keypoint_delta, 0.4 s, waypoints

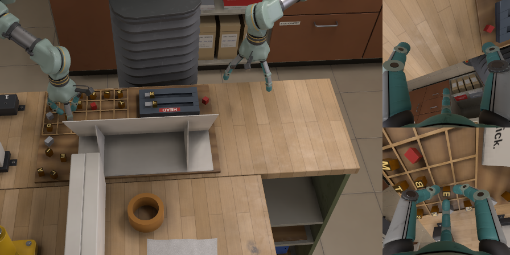R -373 1322 1101, 0 100 0, -62 0 -79, 31, tips 0 -23 147, 20 12 147, -20 12 147. L 224 1224 1195, 0 100 0, -98 0 -19, 142, tips 0 82 147, 71 -41 147, -71 -41 147. Base. Camera 2214, 2 78 62, 100 -2 0

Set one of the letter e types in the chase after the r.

R500509500497499497502499504t500502500i499499500m502499500 L500500500499500500499500500 B500500500
